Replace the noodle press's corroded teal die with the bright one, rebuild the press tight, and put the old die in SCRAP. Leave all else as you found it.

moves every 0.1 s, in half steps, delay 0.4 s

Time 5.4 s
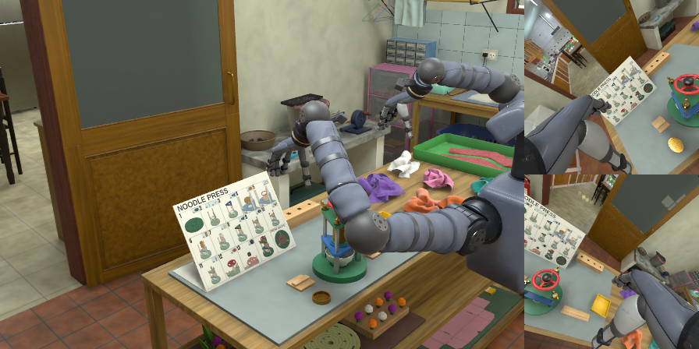C522 R595628660500600500443500582096t515488623i521606624m504606625r487607622l472604602e679602674 L515639598500600500557500418096t515512623i521394624m504394625r487393622l472396602e550639519

hold
Rm500498500
Ri498500500m500481499r500489501l500498501
Ri496500500m500456485r500458494l502476507
Ri495500500m502445462r502437467l506446496
Rm502460456r503450448l507439468
Ri498500500l505462455
Rl501489465
Rm500499494l500500486
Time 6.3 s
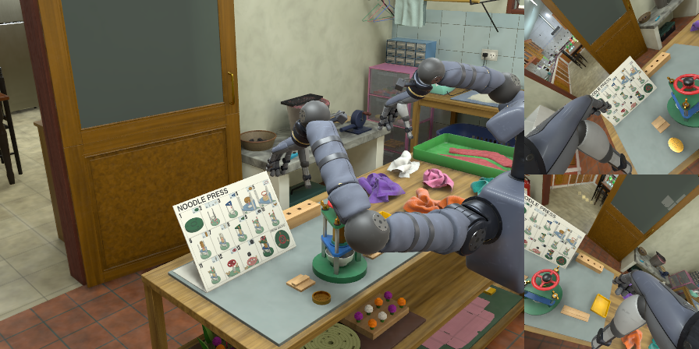C522 R595628660500600500443500582086t515488623i518605624m504572617r487576620l473589608e679602674 L515639599500600500557500418096t515512623i521394624m504394625r487393622l472396602e550639519

Rm500500495r500501495l501500495
R500496500l501501497 L500496500
R500488500l500501497e500488500 L500486500e500488500
R501476499l500501499e501474501 L500474500e500476500
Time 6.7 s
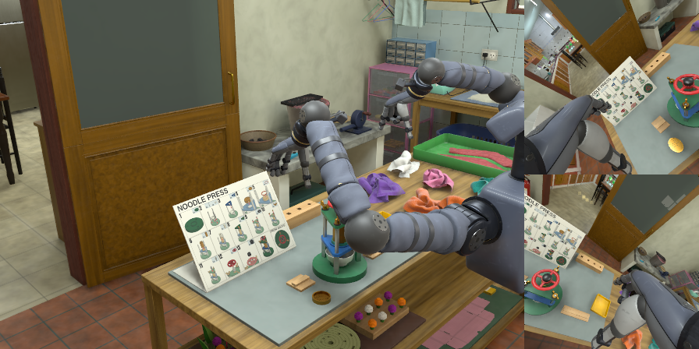C522 R595628660500600500443500582072t515488623i515605624m506543579r490539571l478538564e679602674 L515639599500600500557500418096t515512623i521394624m504394625r487393622l472396602e550639519

R503464500e501464501 L501464499e500464500
R501454501e500460497 L503456500e503456500
R500450500e499458496 L501452501e503452500
R501454499e499458499 L500454500e501454501
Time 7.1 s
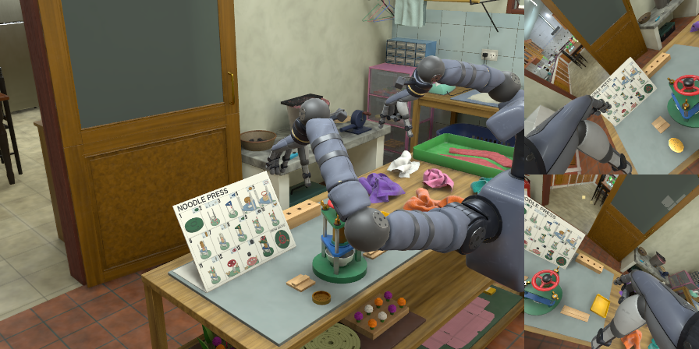C522 R595626660500600500443500582072t515488623i515605624m506544574r490540566l479539560e679601674 L515637599500600500557500418096t515512623i521394624m504394625r487393622l472396602e550638519

R500458500e500458500 L500458500e500458500
R500460500e500460500 L500460500e500460500
R500460500e500460500 L500460500e500460500
R500460500e500460500 L500458500e500460500
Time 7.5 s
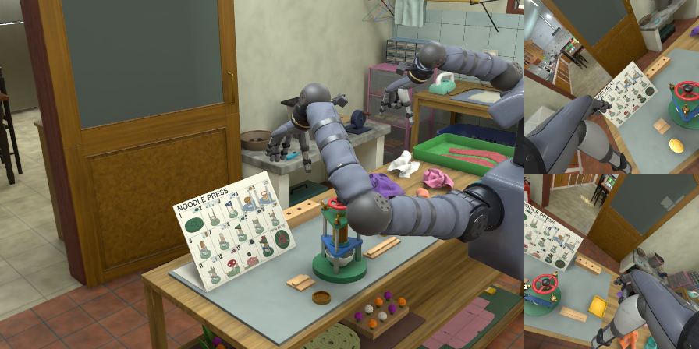C522 R595616660500600500443500582072t515488623i515605624m506544574r490541566l479539560e679592674 L515627599500600500557500418096t515512623i521394624m504394625r487393622l472396602e551628519

R501460501e500460500 L500458500e500460500
R501464501e501462501 L501464499e500464500
R500464500e501462501 L503464500e499464499
R501460499e500460500 L501460501e500462500
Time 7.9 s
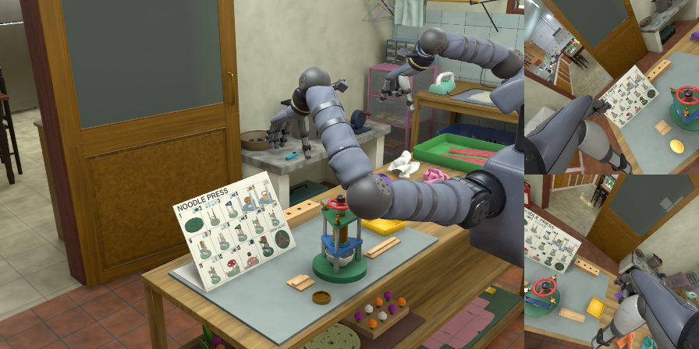C522 R595607660500600500443500582072t515488623i515606624m506544574r490541566l479539560e679583674 L515618599500600500557500418096t515512623i521394624m504394625r487393622l472396602e551619519

R501460499e500460500 L500460500e500460500
R500460500e500460500 L500460500e500460500
R500460500e500460500 L500460500e500460500
R500464500e500462503 L500464500e499464499
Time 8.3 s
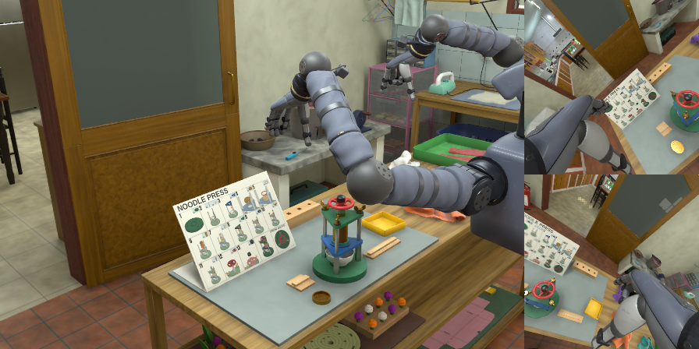C522 R595599660500600500443500582072t515488623i515606624m506544574r490541566l479539560e679574674 L516609599500600500557500418096t515512623i521394624m504394625r487393622l472396602e551611519

R501474501e501464507 L500474500e496474498
R501488501 L500488500
hold
hold
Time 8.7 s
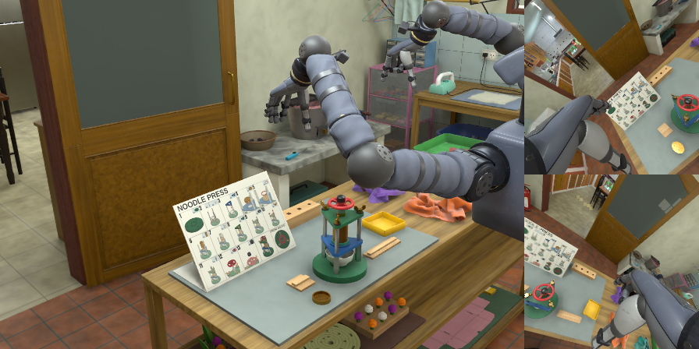C522 R595590660500600500443500582072t515488623i515606624m506544574r490541566l479539560e679565674 L515600598500600500557500418096t515512623i521394624m504394625r487393622l472396602e551601519

hold
hold
R501498499 L503498500
B498500505
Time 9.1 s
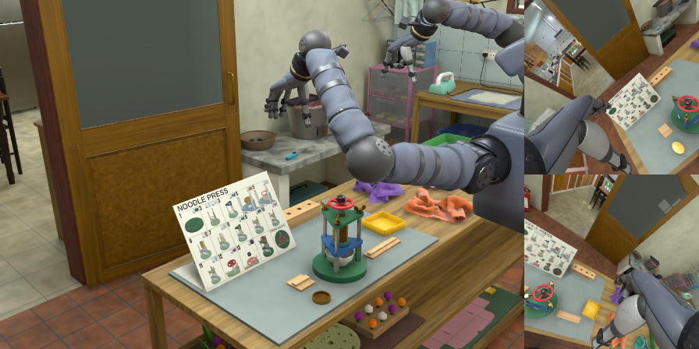C522 R595587660500600500443500582072t515488623i515606624m506544574r490541566l479539560e679561675 L515598598500600500557500418096t515512623i521394624m504394625r487393622l472396602e550598519

B492500518
L500498497 B485500535
R502496490 L502496487 B479499550
R502494485 B474499561
B472498565
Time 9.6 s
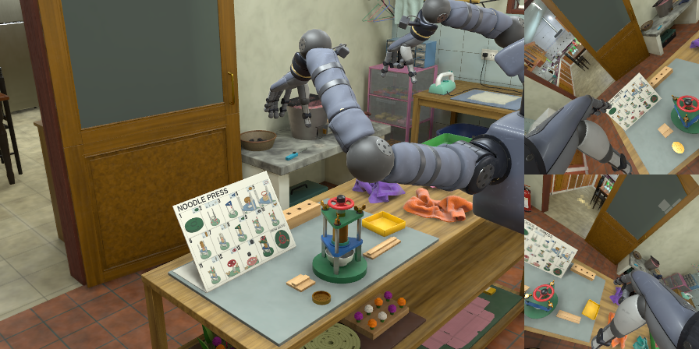C522 R595587659500600500443500582072t515488623i515606624m506544574r490541566l479539560e679561674 L516598598500600500557500418096t515512623i521394624m504394625r487393622l472396602e551598518

B472498565
B474498560
B478499549
B484499536
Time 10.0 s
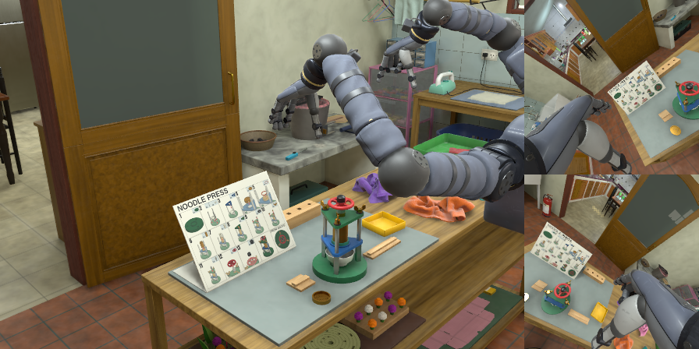C522 R590587641500600500432500573072t515488623i515606624m506544574r490541566l479539560e671561667 L520598569500600500568500427096t515512623i521394624m504394625r487393622l472396602e566598495

R498502507 B491500521
L495502507 B498500510
R495502510 L494502511 B507500514
L494502508 B516500531
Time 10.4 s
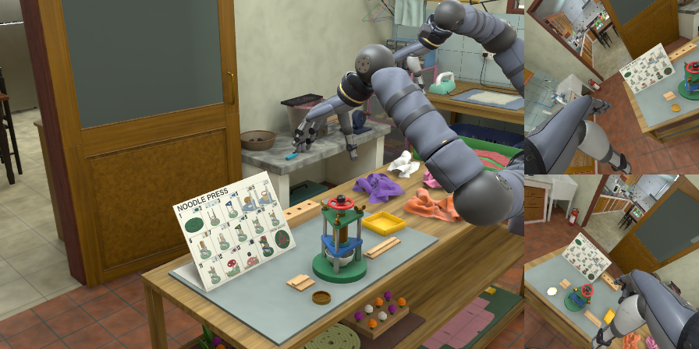C522 R588587615500600500420500559072t515488623i515606624m506544574r490541566l479539560e662560657 L533598531500600500580500441096t515512623i521394624m504394625r487393622l472396602e591598468

R494502502 L496502501 B524501549
B529501560
L495502491 B531502564
R498500494 B530502564
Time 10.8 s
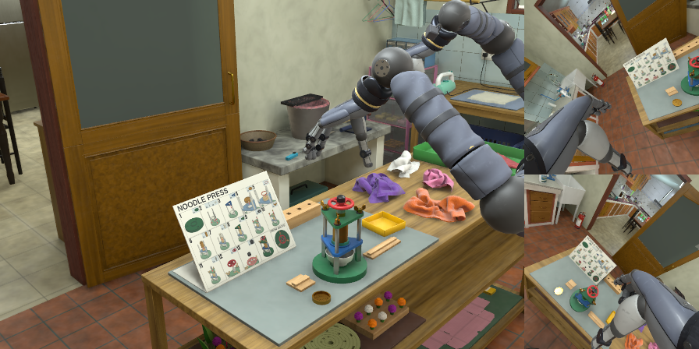C522 R587587609500600500417500555072t515488623i515606624m506544574r490541566l479539560e659561655 L536598523500600500583500445096t515512623i521394624m504394625r487393622l472396602e597598462

L503498500 B528502558
B523501546
B516501531
R505498503 L504498504 B507500515
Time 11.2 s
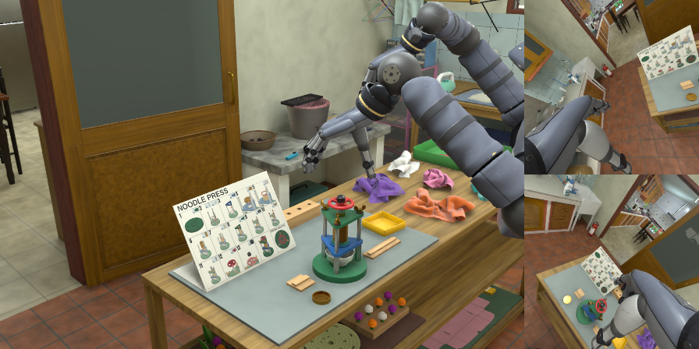C522 R569587598500600500408500540072t515488623i515606624m506544574r490541566l479539560e633561654 L534598503500600500592500460096t515512623i521394624m504394625r487393622l472396602e605598454

R505498503 L504498504
hold
R505498503
hold
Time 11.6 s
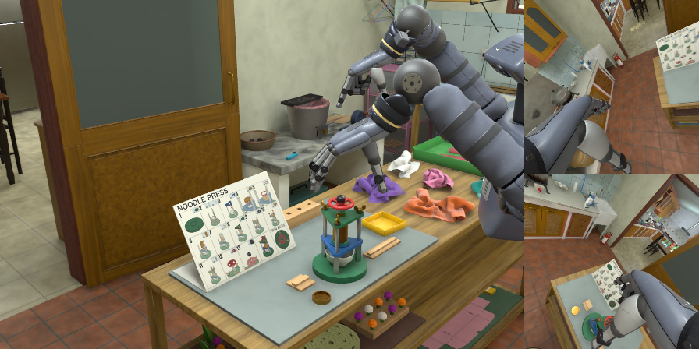C522 R557587585500600500404500526072t515488623i515606624m506544574r490541566l479539560e612561650 L535598487500600500596500474096t515512623i521394624m504394625r487393622l472396602e614598448

hold
hold
hold
hold
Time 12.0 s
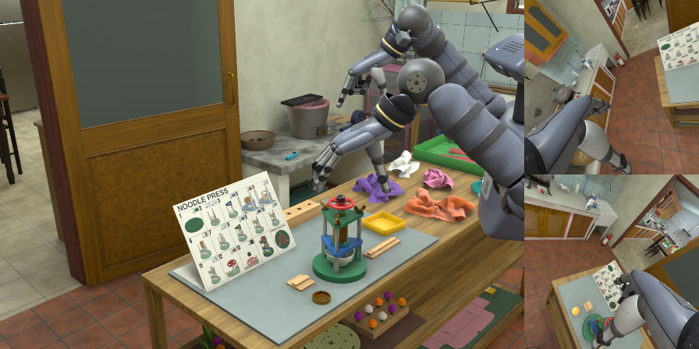C522 R558587585500600500403500526072t515488623i515606624m506544574r490541566l479539560e611561650 L537598486500600500597500474096t515512623i521394624m504394625r487393622l472396602e614598448

hold
hold
hold
R499502496497502500500
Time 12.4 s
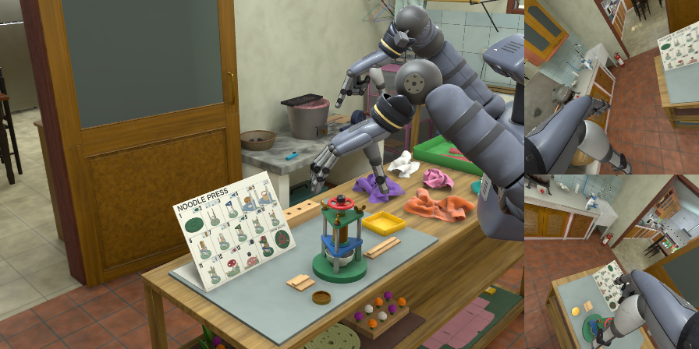C522 R557587585500600500403500526072t515488623i515606624m506544574r490541566l479539560e611561651 L536598486500600500597500474096t515512623i521394624m504394625r487393622l472396602e614598448

R501504492493502498500
R503506489489504497500e501500501
R504508483486506496500e504498502
R506510479480508496500e501500501
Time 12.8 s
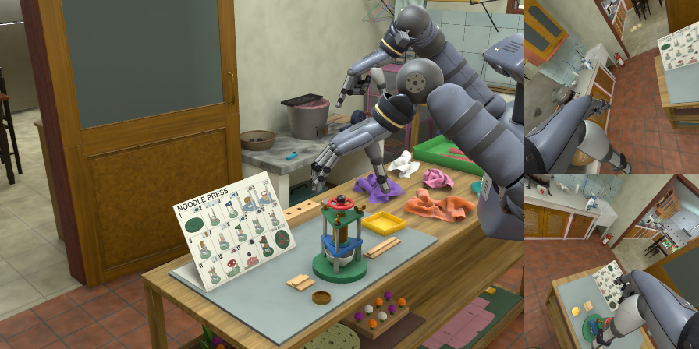C522 R557587585500600500403500526072t515488623i515606624m506544574r490541566l479539560e611561651 L536598486500600500597500474096t515512623i521394624m504394625r487393622l472396602e614598448

R506514473476510494500e500500503
R506514471474512491500e499500501
R508514466471514488500e499500501
R509514462465518485500e499502501
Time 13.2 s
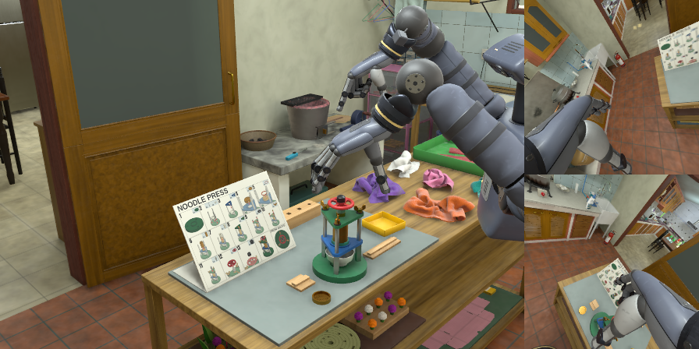C522 R557589582502600492404504529072t515488623i515606624m506544574r490541566l479539560e611561650 L536598486500600500597500474096t515512623i521394624m504394625r487393622l472396602e614598448

R511512458461522484500e500502503
R511510458460524482500e500502503
R513508454458528476500e500500503
R513506454455532473500e500502503
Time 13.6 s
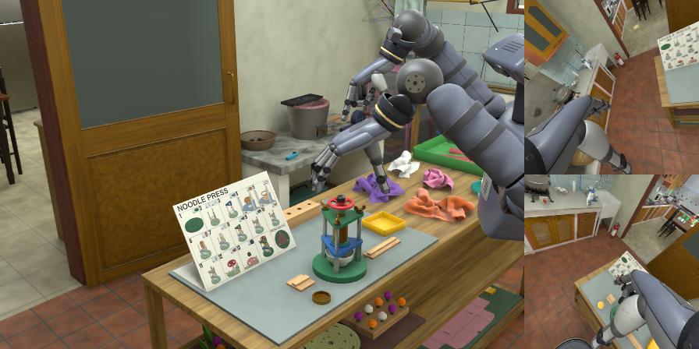C522 R559591574507596472408517535072t515488623i515606624m506544574r490541566l479539560e611561651 L536598486500600500597500474096t515512623i521394624m504394625r487393622l472396602e614598448

R511504453454536469500e498502504
R510498454451540463500e498502504
R508494455450544459500e500502506
R507492456449548454500e500502506
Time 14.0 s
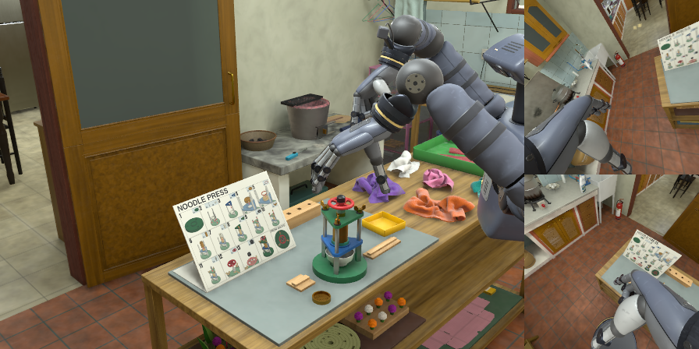C522 R562593563512581443420542543072t515488623i515606624m506544574r490541566l479539560e611561651 L536598486500600500597500474096t515512623i521394624m504394625r487393622l472396602e614598448

R502488460449552449500e500502506
R495484464448554442500e498502504
R489484470449556436500e498504504
R486484475450558432500e498504504
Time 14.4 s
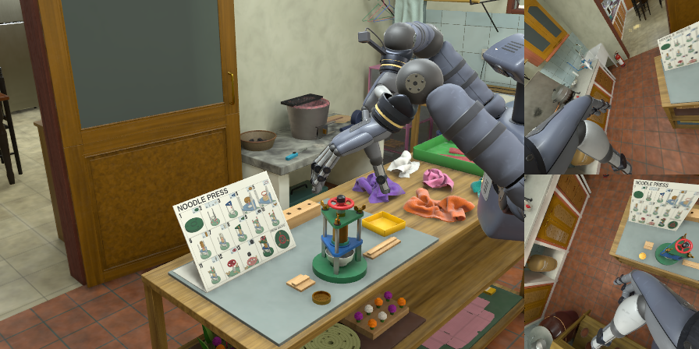C522 R564592551508551415450576541072t515488623i515606624m506544574r490541566l479539560e611561652 L536598486500600500597500474096t515512623i521394624m504394625r487393622l472396602e614598448

R478484482451560426500e500502506
R472484487449562422500e500502506
R468486494448562418500e498504507
R463490501447562413500e498504507
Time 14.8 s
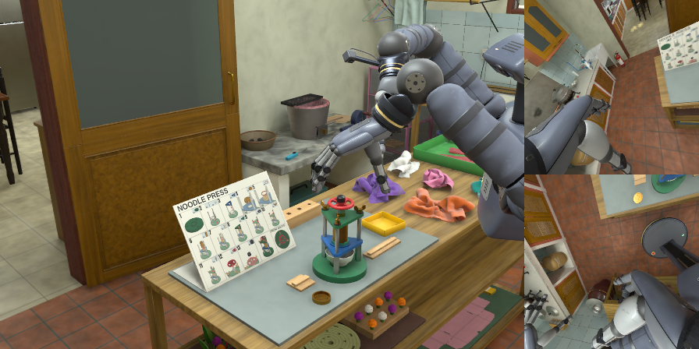C522 R562588542483516403503599516072t515488623i515606624m506544574r490541566l479539560e611562652 L536598486500600500597500474096t515512623i521394624m504394625r487393622l472396602e614598448

R458494507447562410500
R454498514445562407500
R449500521440562406500
R444504528438562406500
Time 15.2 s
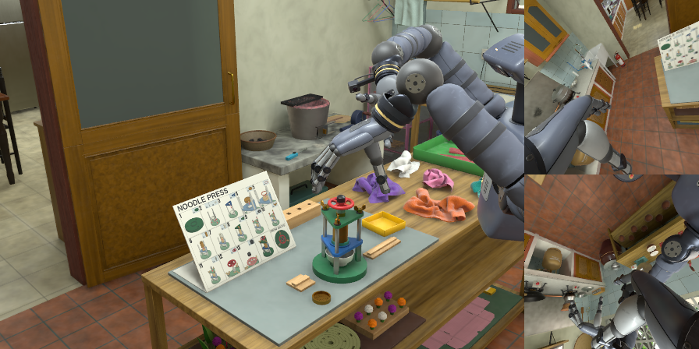C522 R554584540443503418554577465072t515488623i515606624m506544574r490541566l479539560e611562653 L536598486500600500597500474096t515512623i521394624m504394625r487393622l472396602e614598448

R441506536435564405500
R438508544429568405500
R434510556422572406500e494512514
R435518568420576413500e490518519
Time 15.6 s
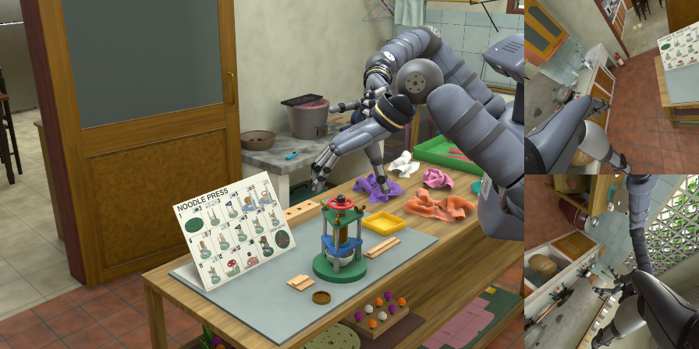C522 R543584543419525447556507417072t515488623i515606624m506544574r490541566l479539560e611562654 L536598486500600500597500474096t515512623i521394624m504394625r487393622l472396602e614598448

R442524576425576422500e490518519
R453532579432572429500e489520521
R467540583441570437500
R481548581451568442500e490522522
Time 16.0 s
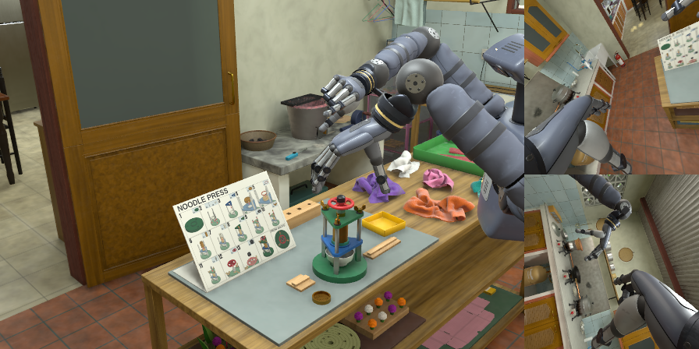C522 R529587554429561464488440421072t515488623i515606624m506544574r490541566l479539560e610564656 L536598486500600500597500474096t515512623i521394624m504394625r487393622l472396602e614598448

R497552578459564445500e490524522
R511558573466560447500e492522521
R524560569475556447500e493522519
R537560566480552448500e493522519
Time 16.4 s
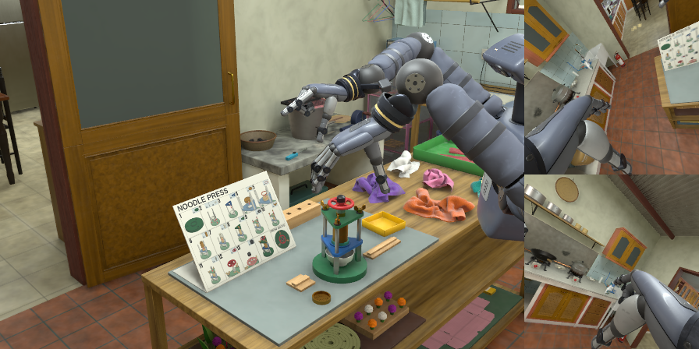C522 R519595571448577462422439483072t515488623i515606624m506544574r490541566l479539560e608568661 L536598486500600500597500474096t515512623i521394624m504394625r487393622l472396602e614598448

R546562564485550449500e493522519
R552562561489548451500e495522518
R557560559494544451500e493522517
R560558562500544455500e495520515
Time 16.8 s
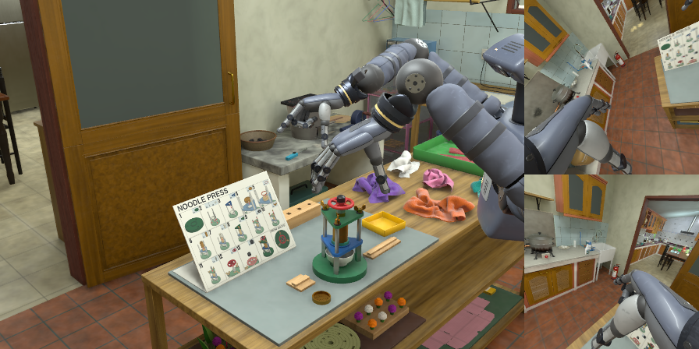C522 R521609588464585461409478536072t515488623i515606624m506544574r490541566l479539560e606574666 L536598486500600500597500474096t515512623i521394624m504394625r487393622l472396602e614598448

R557560567505546458500e496520517
R555566577511548461500
R550572589519550467500
R540572593524548476500
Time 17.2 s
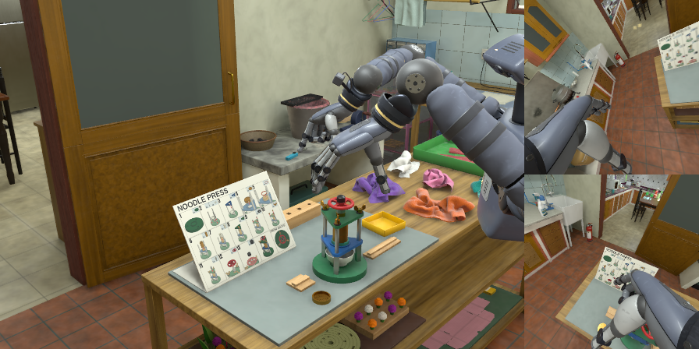C522 R533623602483591462428515568072t515488623i515606624m506544574r490541566l479539560e604579671 L536598486500600500597500474096t515512623i521394624m504394625r487393622l472396602e614598448

R529562587525540486500
R520550573523532493500e501508507
R516540560520526496500e501502504
R513530550517520498500e500502503
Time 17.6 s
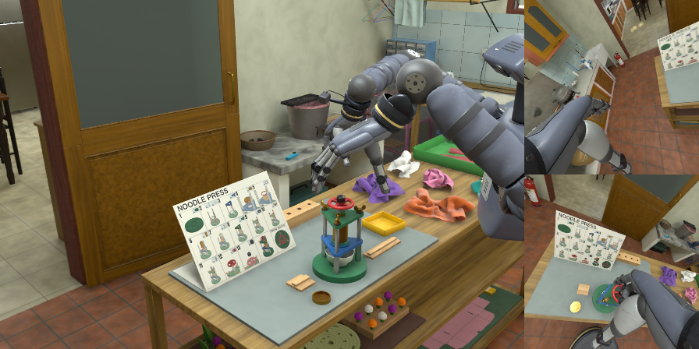C522 R546638620498596473464525590072t515488623i515606624m506544574r490541566l479539560e604583675 L536598486500600500597500474096t515512623i521394624m504394625r487393622l472396602e614598448

R510524542516516500500e500504503
R508520533511512501500e501502501
R506514524508508501500
R505508517506506500500
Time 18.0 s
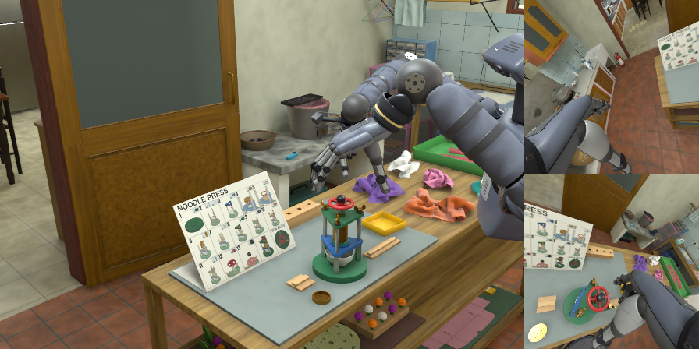C522 R552650637500599489491511599072t515488623i515606624m506544574r490541566l479539560e604585677 L536598487500600500597500474096t515512623i521394624m504394625r487393622l472396602e614598448

R502504509
R500502503501500499500
hold
hold
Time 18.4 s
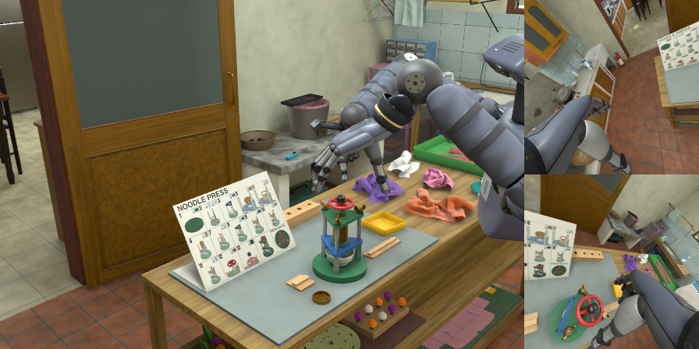C522 R554654645500600499501501600072t515488623i515606624m506544574r490541566l479539560e605586678 L536598486500600500597500474096t515512623i521394624m504394625r487393622l472396602e614598448

R501512499t500502500i500499500e499492493
R503524500t500510501i500491501e499486487
R500524500t500513501i500488501e498494491
R500520500t500515501i500485501
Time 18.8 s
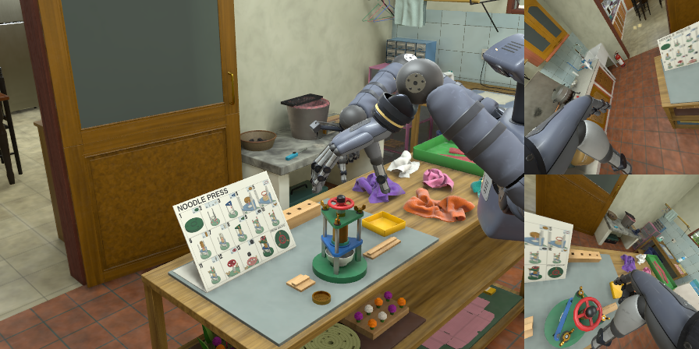C522 R554655646500600500502500600072t515488623i515606624m506544574r490541566l479539560e605586678 L536598486500600500597500474096t515512623i521394624m504394625r487393622l472396602e614598448

R500520500t500513500i500486500
R500520500t500513500i500487500
R500518500t500514500i500487500
R500516500t500512500i500487500
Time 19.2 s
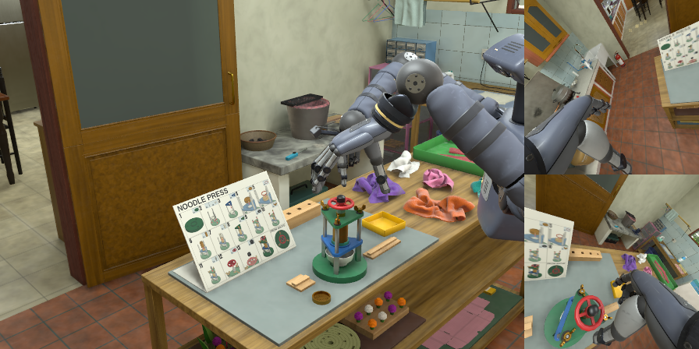C522 R554659646500600500502500600059t515497624i515597625m506544574r490541566l479539560e604584676 L536598486500600500597500474096t515512623i521394624m504394625r487393622l472396602e614598448

R500514500t500510500i500494500
R501514501t500501500i500496500
R501514501t500502500i500497500
R500514500t500502500l500500499
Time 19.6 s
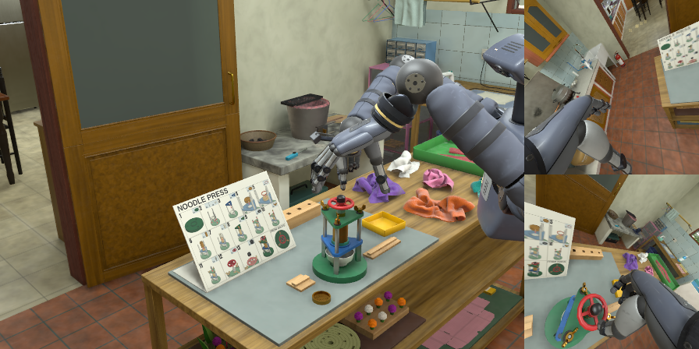C522 R554663646500600500502500600033t515513624i515579625m506544574r490541566l479539560e603587676 L536598486500600500597500474096t515512623i521394624m504394625r487393622l472396602e614598448

R500510500t501515497i501485497m500500498r500500498l500500498
R500508500t500504499i500496499m501500500r500500499l500500499
R500506500t500498500i499503500m500500501r500499500l500500501
R500504500i499508502r500500501l500500501
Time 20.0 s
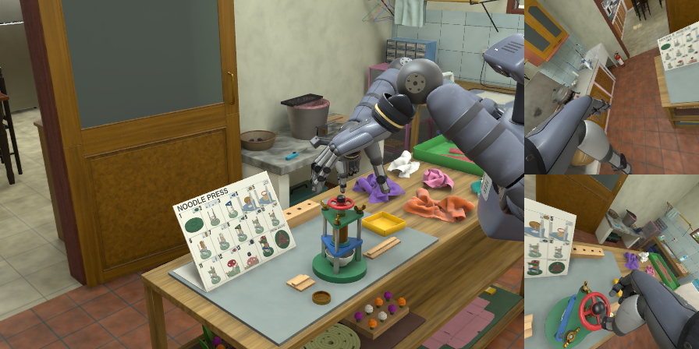C522 R554667646500600500502500600022t515520624i516572625m506543574r490541566l479539560e602588676 L536598486500600500597500474096t515512623i521394624m504394625r487393622l472396602e614598448

R501504501
R501504501
R500504500
hold
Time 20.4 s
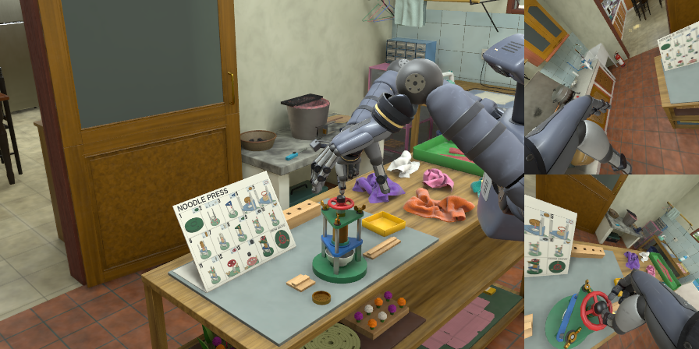C522 R554669646500600500502500600013t515527623i516566624m506543574r490540565l479539559e601590676 L536598486500600500597500474096t515512623i521394624m504394625r487393622l472396602e614598448

hold
hold
hold
hold
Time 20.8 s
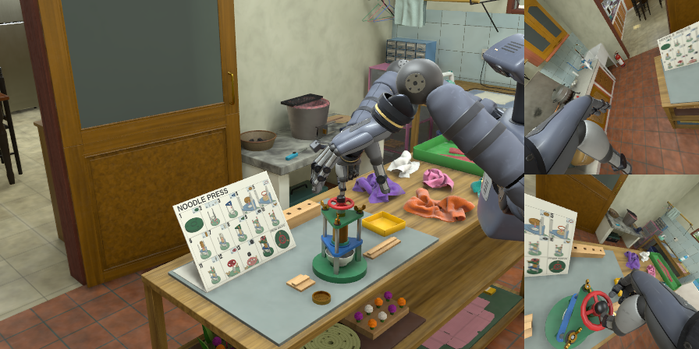C522 R554670646500600500502500600019t515523624i515571626m506543574r490540566l479539560e601590676 L536598486500600500597500474096t515512623i521394624m504394625r487393622l472396602e614598448

hold
R500514500
R500528500500502500500
R500536500
R500538500e489516494
R500532500e491510492
R500518500500496500500e496508498
